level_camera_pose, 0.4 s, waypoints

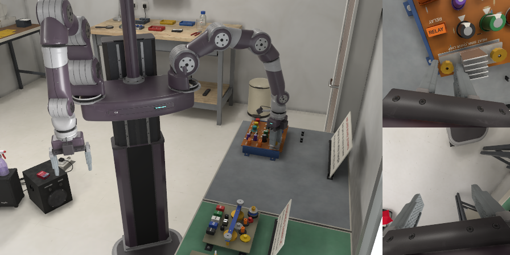R -401 693 1012, 0 100 0, 97 0 26, 94. L 373 862 1462, 0 100 0, 71 0 71, 32. Base. Camera 938, -1 47 88, 100 1 0
R400673503500600500597500526094 L593716616500600500571500571032 B500500500

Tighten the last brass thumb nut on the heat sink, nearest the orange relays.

L593716615500600500483500599032
